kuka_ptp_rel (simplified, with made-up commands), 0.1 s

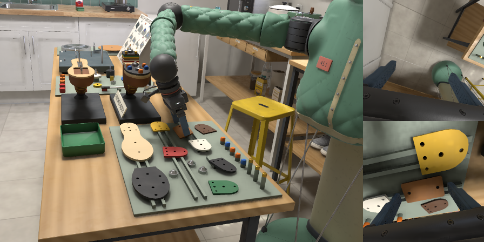R joints 94 47 -104 114 -73 84 72, 630 -160 839, -33 6 -94, -14 -99 -1, 96. L joints 4 110 11 114 114 -94 26, 564 563 1156, 0 0 -100, 0 -100 0, 110. Torso joints 568. Base. Camera 1142 788 1306, -44 -81 -39, -89 45 7

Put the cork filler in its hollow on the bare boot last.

R: PTP_REL {A1 -0.20, A2 -0.03, A3 -0.06, A4 0.11, A5 -0.21, A6 -0.18, A7 0.12}
